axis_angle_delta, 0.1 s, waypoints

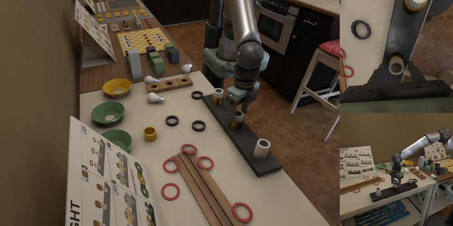R 549 -264 898, 1 0 -100, -34 94 0, 60. Base. Camera 1051 -658 1424, -73 21 -65, 30 95 -3

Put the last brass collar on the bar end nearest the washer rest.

position: -0.3 -1.0 2.6; rotation: 0.85 0.48 0.22 0.1
